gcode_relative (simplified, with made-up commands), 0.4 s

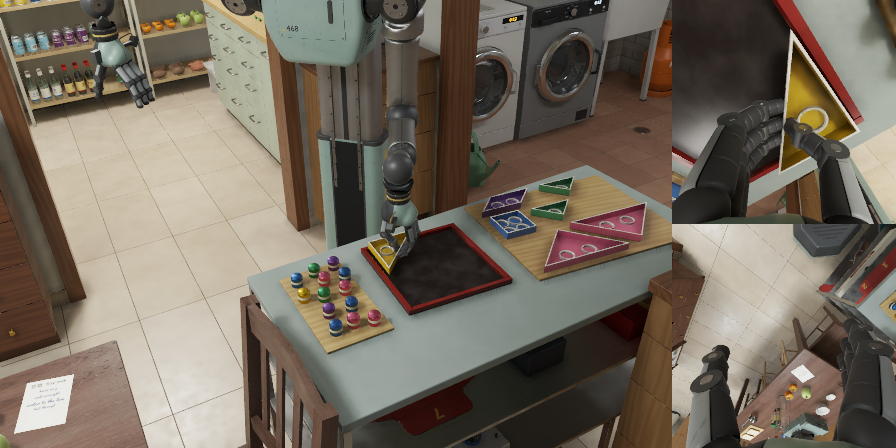R 490 -378 1253, 0 0 -100, 0 100 0, 126, tips 0 -75 145, 23 74 147, 0 74 147, -23 74 147. L 378 328 866, -3 1 -100, 0 -100 -1, 0, tips 0 7 144, 23 -7 146, 0 -7 146, -23 -7 146. Base. Camera 1673 758 1817, -76 -36 -54, -39 92 -6

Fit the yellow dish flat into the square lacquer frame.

T2 G91 G1 X0.2 Y-1.6 Z-9.7
